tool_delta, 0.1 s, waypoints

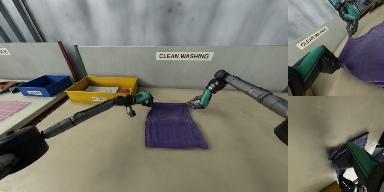R 284 389 476, -65 57 50, 6 69 -72, 0, tips 14 41 124, 23 50 126, 3 50 126, -13 47 122, -28 49 110. L 38 392 480, 45 82 36, -74 57 -36, 0, tips 13 -36 125, 19 -52 126, 4 -50 126, -13 -47 122, -28 -49 110. Base. Head 6 24. Camera 1267, -1 56 83, 100 2 0

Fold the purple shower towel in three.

R516496518504502499500t503521491i497486494m501495498r500500500l500501500 L487503519499496493499t504476490i500514494m500507496r500500500l500500500 B500499500 E499501
